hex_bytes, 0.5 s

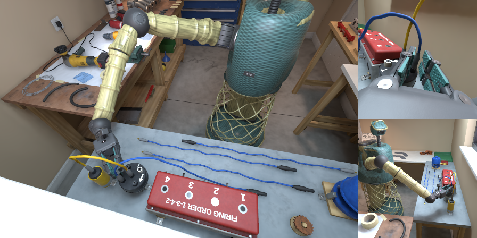R -267 550 215, 51 -1 -86, -86 0 -51, 20. Base. Camera 1536, -6 79 61, 100 8 0

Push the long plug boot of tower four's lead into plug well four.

97A6BE55A6916CCADAD13800800800
